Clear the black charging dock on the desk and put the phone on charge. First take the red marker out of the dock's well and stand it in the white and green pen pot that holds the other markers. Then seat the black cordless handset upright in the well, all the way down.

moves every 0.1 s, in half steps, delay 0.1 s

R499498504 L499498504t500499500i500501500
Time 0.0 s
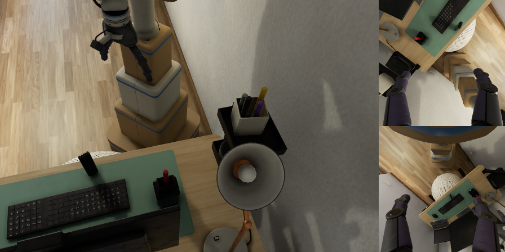C556 R427596464500600500586500450126t500426646i500574647e407535522 L462643394500600500414500551126t500575646i500426647e507562425

L496502499496498501500t500488500i500512500
L490512490489498506500i500512500
L484524479482496510500t500489500i500511500
L477536469475494514500t500493500i500511500
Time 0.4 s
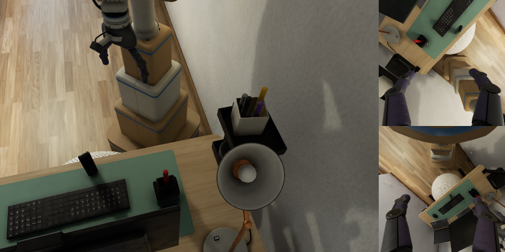C556 R427595464500600500586500450126t500426646i500574647e407535522 L461645392498600495413500550110t500564646i500437647e507563424

L473542462469494517500t500494500i500511500
L468544461466494517500t500495500i500511500
L468544461466492517500t500494500i500511500
L468546461465492519500t500493500i500511500
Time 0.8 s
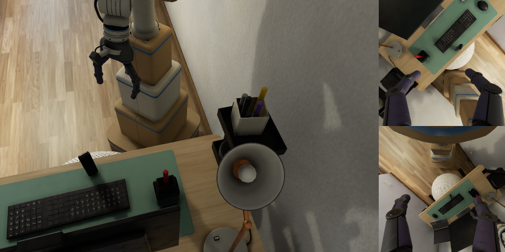C556 R427595464500600500586500450126t500426646i500574647e407535522 L455654383487596475411500545091t500556646i500449647e511568421

L470544459465492519500t500492500i500511500
L470544459465494516500t500492500i500511500
L468546458463494515500t500492500i500512500
L470546459463492515500t500492500i500506500e483566486
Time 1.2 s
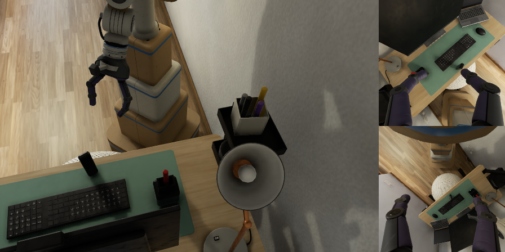C556 R427595464500600500586500450126t500426646i500574647e407535522 L449663373479585452409500541068t500547646i500462647e511576418

L470546459465492516500t500492500i500505500
L468548458463492515500t500489500i500504500
L467548457462494513500t500499499i500503499e475584497
L467548457462494513500t500491498i500516496
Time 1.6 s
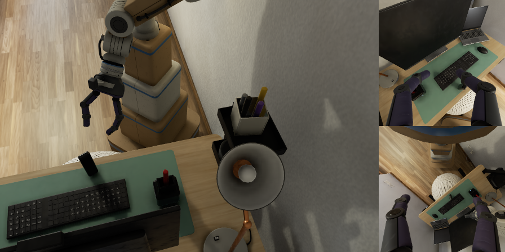C556 R427595464500600500586500450126t500426646i500574647e407535522 L442673364475569432406500535051t500536647i500468647e506589416

L471548458462494513500t500495500i500501500
L470548459462492513500t500489498i500513497e455590518
L467548459462492513500t500499501i500494502e451600527
L468548458463494512500e444610540
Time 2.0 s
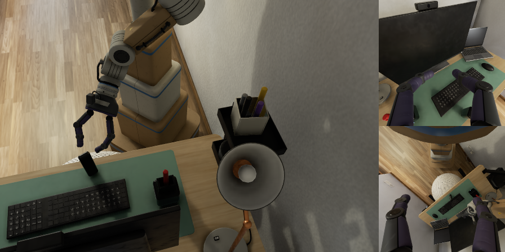C556 R427595464500600500586500450126t500426646i500574647e407535522 L436683354474548416405500530034t500528645i500478645e499606417

L470542462465496510500e441610554
L476534471470496507500i500496500e441606569
L484518485479498505500
hold
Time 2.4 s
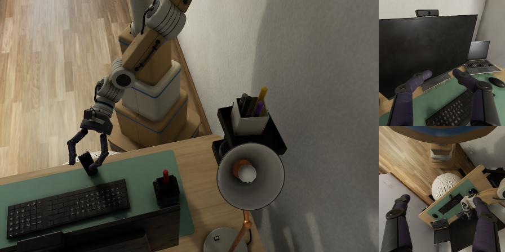C556 R427595464500600500586500450126t500426646i500574647e407535522 L431692345475528407403500526043t500530646i500471647e488627427

hold
hold
hold
hold
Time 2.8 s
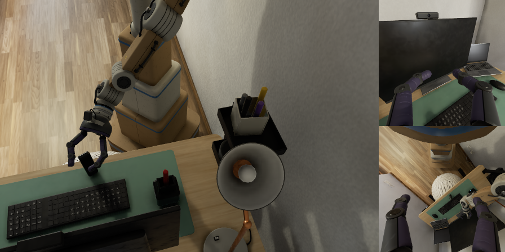C556 R427595464500600500586500450126t500426646i500574647e407535522 L430692345475525406403500526043t500530646i500470646e485631431

hold
L499492507
L499490510
hold
hold
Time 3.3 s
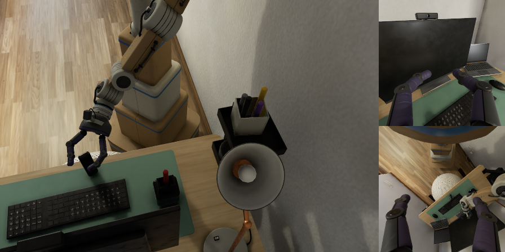C556 R427596464500600500586500450126t500426646i500574647e407535522 L430691345475525406403500526043t500530646i500470646e486630430

hold
hold
L499494504500500503500
L496492504502498507500
L492488506504496513500
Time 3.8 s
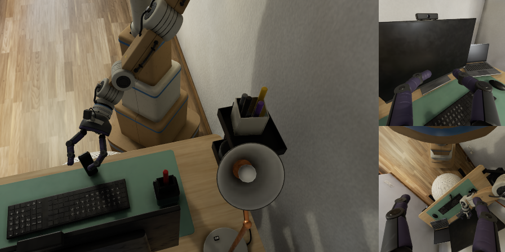C556 R427596464500600500586500450126t500426646i500574647e407535522 L430691346475525406403499526043t500530646i500470646e486630430

L487484507506492517500
L486480506507490521500
L483478506509490528500
L480474506512488534500
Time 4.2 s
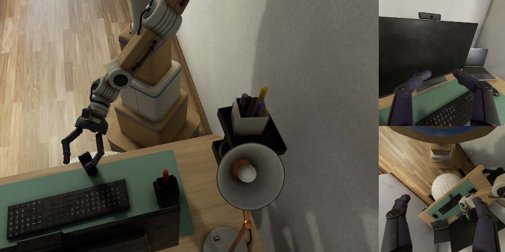C556 R427595464500600500586500450126t500426646i500574647e407535522 L427689346476526406403487521044t500530646i500470646e485630430

L479470505513484538500
L477466503515482542500
L477464503516480549500
L479460502518478554500
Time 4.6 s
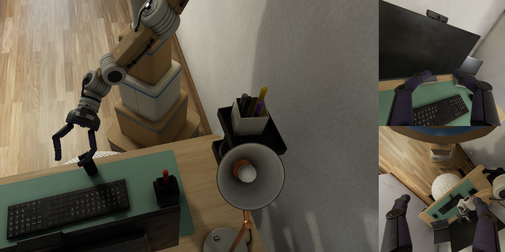C556 R427595464500600500586500450126t500426646i500574647e407535522 L423684346479529407408461508044t500530646i500470646e483629430

L479458499519474558500
L482456496521472562500e486500509
L486454495523470565500e489500506
L493452490523468568500
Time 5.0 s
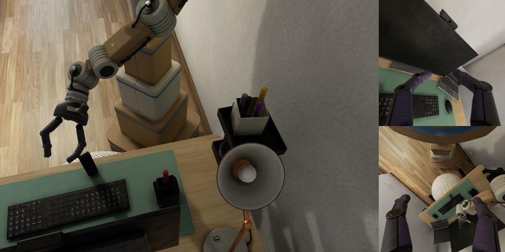C556 R427596464500600500586500450126t500426646i500574647e407535522 L418677345483534408432428486044t500530646i500470646e482627431

L496452490525464572500
L500454489528462575500
L505456486529460576500
L513462484529458576500
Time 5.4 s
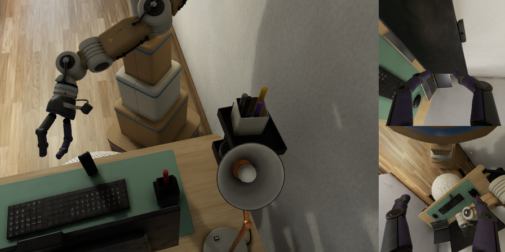C556 R427596464500600500586500450126t500426646i500574647e407535522 L417668342486544411481411459044t500530646i500470646e481626430

L518466484532454576500
L521472484532454576500e489490503
L525478486535450579500e490492502
L530488487536450577500e494492500
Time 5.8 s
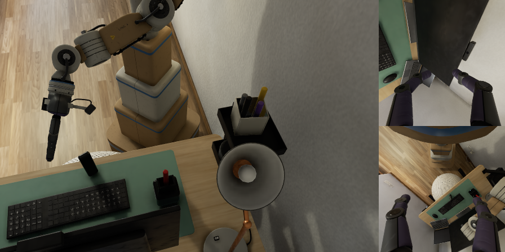C556 R427595464500600500586500450126t500426646i500574647e407535522 L420662337486556418543429444044t500530646i500470646e481624430

L532492490539448577500
L532498493541446576500
L534506494542446574500
L533514498542446574500
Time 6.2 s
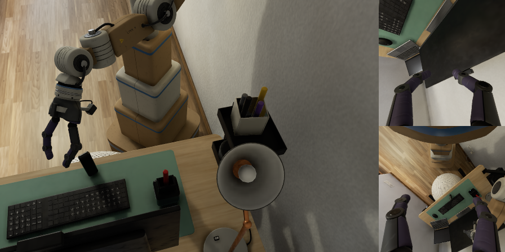C556 R427595464500600500586500450126t500426646i500574647e407535522 L426662334480568430588481456044t500530646i500470646e481623429

L533520504543446573500
L531524505546444573500
L530526507546446567500e503492494
L530526507545448563500e503492494
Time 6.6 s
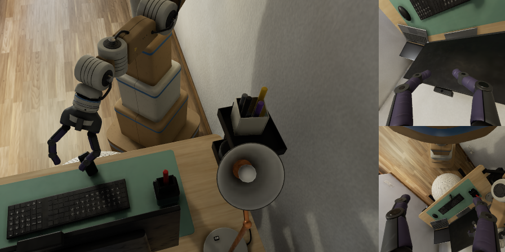C556 R427595464500600500586500450126t500426646i500574647e407535522 L432667334466575443592539497044t500530646i500470646e483625429

L530528507545448563500e508496494
L530532510545448560500e511500494
L526532514543450556500
L523536517545452555500
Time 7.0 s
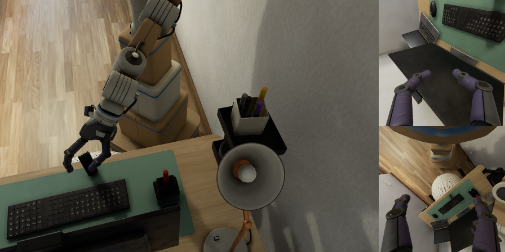C556 R427595464500600500586500450126t500426646i500574647e407535522 L438674334452573452560567543044t500530646i500470646e484625429

L519536518543454553500
L516536521542458549500
L510536524540460545500
L507532524539464543500e513502496
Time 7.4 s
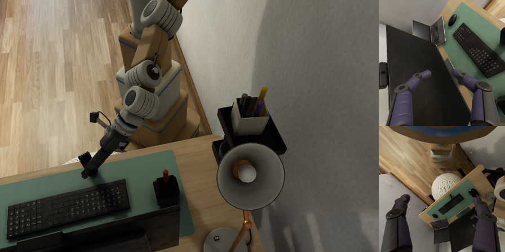C556 R427595464500600500586500450126t500426646i500574647e407535522 L441682337440567456514562577044t500530646i500470646e485628429

L503530525536466541500e508502497
L502526527534470536500e508504497
L499526527534472534500
L499522524530476529500
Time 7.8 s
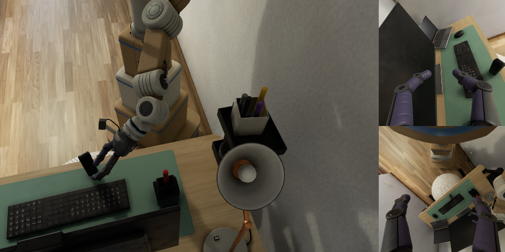C556 R427595464500600500586500450126t500426646i500574647e407535522 L442689341432560458478538590044t500530646i500470646e486630430

L497518523524478527500
L496514521522482524500
L495512520520484520500
L497508517516488515500
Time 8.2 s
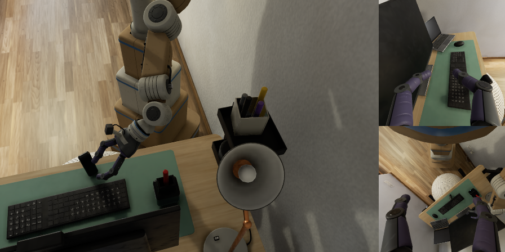C556 R427595464500600500586500450126t500426646i500574647e407535522 L441694344427554457458514590044t500530646i500470646e486632431

L497506517513490513500
L499502513509494508500
L499500510504496504500
hold
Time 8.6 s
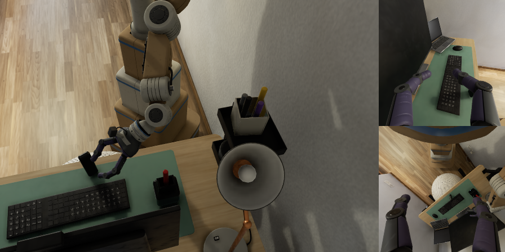C556 R427595464500600500586500450126t500426646i500574647e407535522 L441696346425551457451501587044t500530646i500470646e486633431

hold
hold
L516498510503494494500
L536504515507488490500e470492513
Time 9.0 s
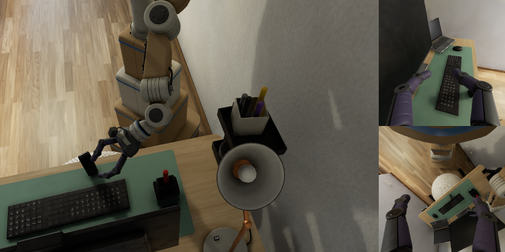C556 R427595464500600500586500450126t500426646i500574647e407535522 L441697346425551457450500587044t500530646i500470646e486633431

L555508521508480486500
L567512523511476483500
L575514526515474481500
L581514526517472480500
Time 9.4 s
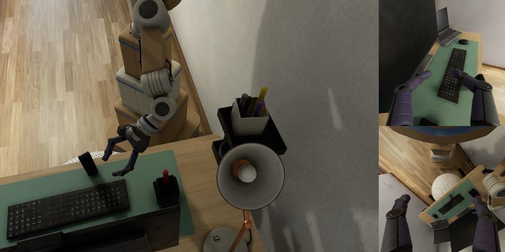C556 R427595464500600500586500450126t500426646i500574647e407535522 L451699349436560452440500580044t500530646i500470646e477632436

L582516524518470481500
L581516526518470481500
L582516524520470483500
L579516524520470483500
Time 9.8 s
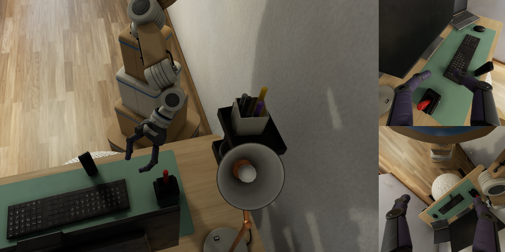C556 R427595464500600500586500450126t500426646i500574647e407535522 L468703354455573448425500566044t500530646i500470646e474633441

L579516522521470484500
L574516522521474487500
L558512518517480491500
L540506514511486494500
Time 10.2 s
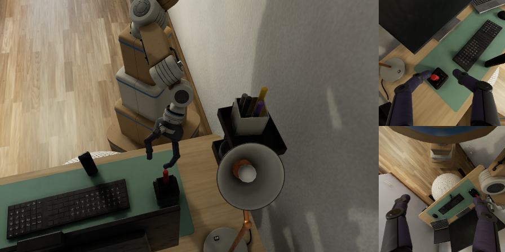C556 R427595464500600500586500450126t500426646i500574647e407535522 L485708358473584452413500549044t500530646i500470646e476635440

L520500508506492494500
L509498506503496497500
L499496504
hold
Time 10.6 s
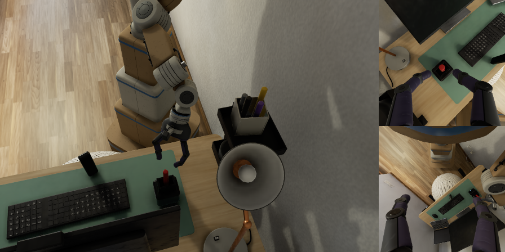C556 R427595464500600500586500450126t500426646i500574647e407535522 L491709359479587455410500543044t500530646i500470646e477635439

hold
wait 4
L499496501
hold
hold
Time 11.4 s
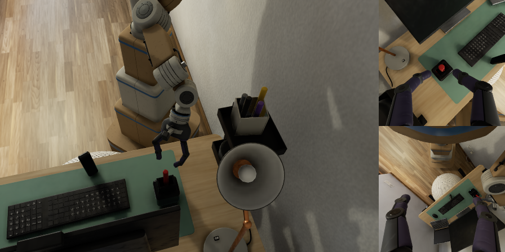C556 R427595464500600500586500450126t500426646i500574647e407535522 L491709359479587455410500543044t500530646i500470646e477635439

hold
L497514497t500494500i500505500
L497534492
L496546487499500499500
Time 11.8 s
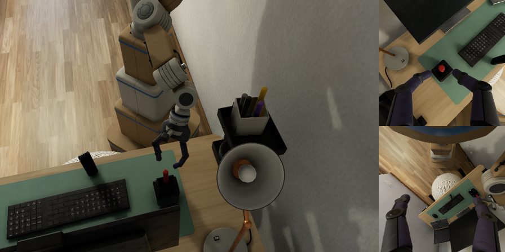C556 R427595464500600500586500450126t500426646i500574647e407535522 L490712358479587455410500543039t500528646i500472646e478635439

L494546486t500494500i500504500
L491542489t500494500i500504500
L494536492t500494500i500504500
L497520497t500494500i500504500
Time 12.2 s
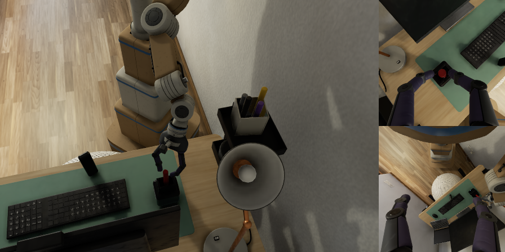C556 R427595464500600500586500450126t500426646i500574647e407535522 L489722355479587455410500543027t500520646i500477646e484638436

L499504501499500501500t500494500i500504500
L500496503t500494500i500504500
Lt500494500i500504500
Lt500495500i500504500
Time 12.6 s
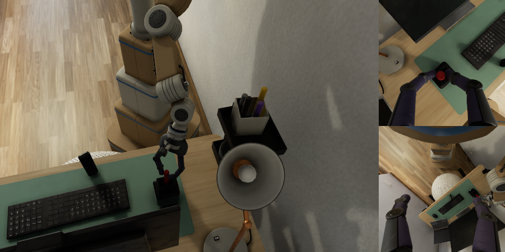C556 R427595464500600500586500450126t500426646i500574647e407535522 L489724354479587455410500543015t500513646i500482646e486639436

Lt500499500i500501500
Lt500495497i500508497
Lt500491495i500515494
Lt500487494i500519492
hold
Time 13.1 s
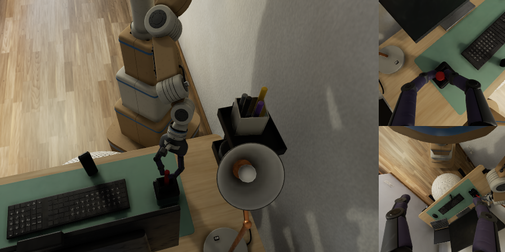C556 R427595464500600500586500450126t500426646i500574647e407535522 L489724354478587455410500543011t500510646i500483646e486639436

hold
L499470504t500494498i500509497
L499442504t500499500i500502500e475476497
L500410503t500497499i500504499e465464496
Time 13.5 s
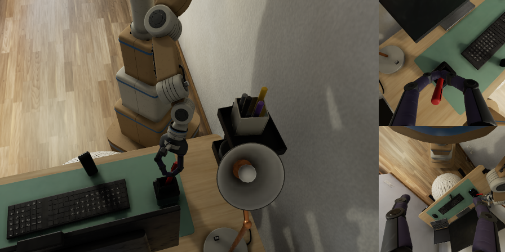C556 R427595464500600500586500450126t500426646i500574647e407535522 L489722354478587455410500543000t500504643i500492643e485638436

L500414506t500500502i500498503
L499448504i500499503
L500482503i500500502
Li500503501
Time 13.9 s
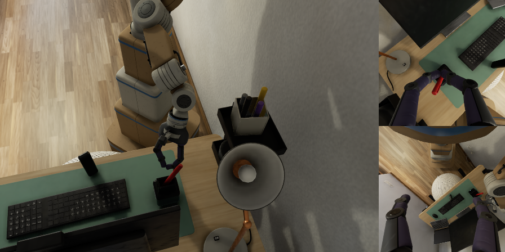C556 R426595464500600500586500450126t500426646i500574647e407535522 L489708354479586454410500543000t500505645i500489646e479633436

Lt500504500i500500501
L500498506500496503500t500518500i500488500
L502500510499488507500t500525500i500479500
L502502516499480513500t500521500
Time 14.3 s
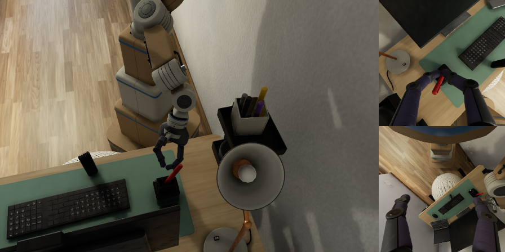C556 R427595464500600500586500450126t500426646i500574647e407535522 L489708354478586455409499542006t500511646i500488647e479633436

L504506518500474517500
L506508520502470518500
L506508520502468521500
L506508520502468521500
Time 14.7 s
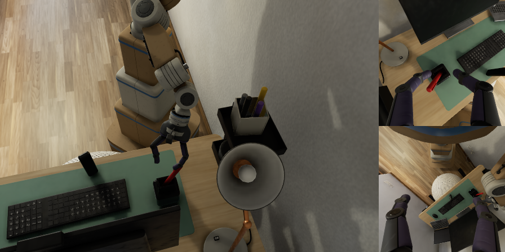C556 R427595464500600500586500450126t500426646i500574647e407535522 L490710357477584451404489526045t500531646i500470647e476633438

L507508518500468520500
L504508518500468520500
L506508520500468520500
L506508520502468521500
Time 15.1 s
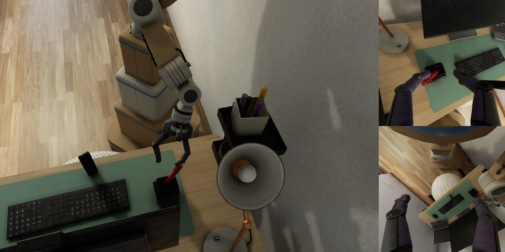C556 R427595464500600500586500450126t500426646i500574647e407535522 L491712360476581446403474504046t500531646i500470647e474632440

L504508518502468521500
L504508518499468521500
L506508520500468520500
L506506520500468520500
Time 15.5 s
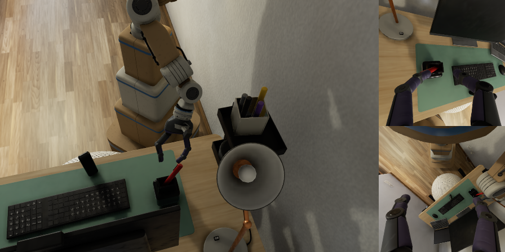C556 R427595464500600500586500450126t500426646i500574647e407535522 L492715363477578442410460482046t500532646i500470647e472630440

L506508520502468521500
L504510518500468520500
L506516517500468520500e506488489
L507520518502468521500e511492486
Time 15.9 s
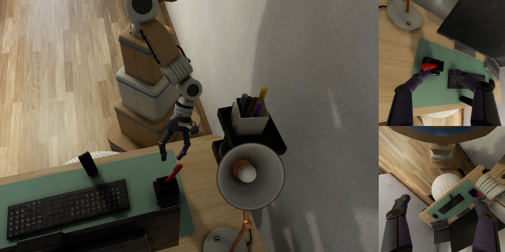C556 R427595464500600500586500450126t500426646i500574647e407535522 L494717366480575437423448462046t500532646i500470647e470628440

L510524515500468523500e515498484
L509528514500468520500
L507528513500470520500
L506522511500474517500
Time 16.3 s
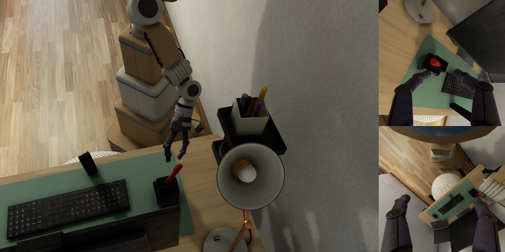C556 R427596464500600500586500450126t500426646i500574647e407536522 L496723369483573433443438447046t500532646i500469647e473627437

L507518510500480511500
L503508506500490506500e506510503
hold
hold
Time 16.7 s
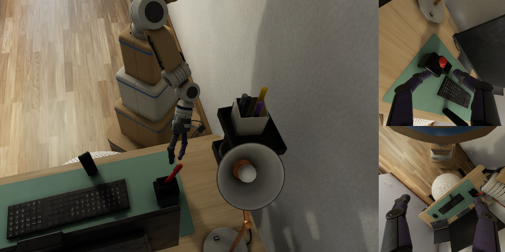C556 R427595464500600500586500450126t500426646i500574647e407535522 L497727370486572432457434439046t500532646i500469647e475629436

L499496504
hold
hold
L500496503
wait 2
L506500491t500495500i500506500e507512501
L511502480e514522503
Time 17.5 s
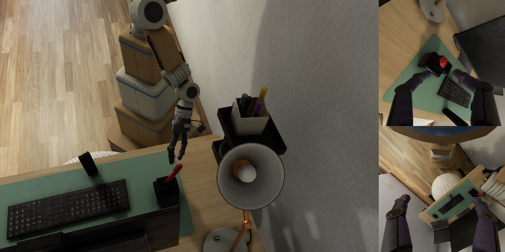C556 R427595464500600500586500450126t500426646i500574647e407535522 L497727370486572432457434439046t500532646i500469647e475629436

L517504474t500495500e520522500
L514502477i500504499e518520498
L508500486t500493498i500510497e511514500
Lt500498500i500501500
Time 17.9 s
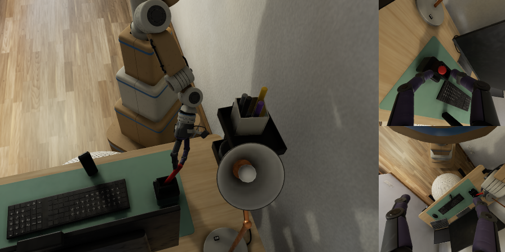C556 R427596464500600500586500450126t500426646i500574647e407535522 L500728365486572432457434439034t500526646i500475647e478633437

hold
Lt500502501
hold
Li500499500
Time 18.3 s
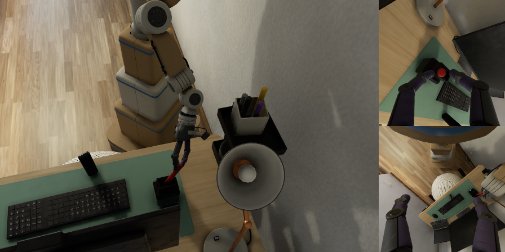C556 R427595464500600500586500450126t500426646i500574647e407536522 L500728364486572432457434439031t500524646i500477647e478634437

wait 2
Lt500495500i500505500
L500496503
Lt500495500i500505500
Lt500495500i500506500
Lt500495500i500505500
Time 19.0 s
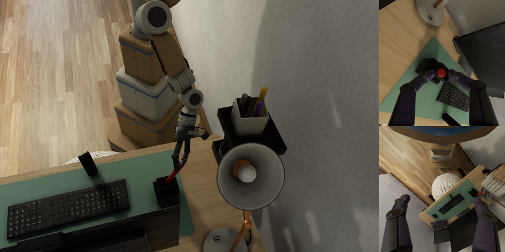C556 R427595464500600500586500450126t500426646i500574647e407536522 L500728364486572432457434439022t500519646i500481647e478634437

Lt500495500i500505500
Lt500495500i500506500
Lt500498499i500504498
Lt500494497i500511495
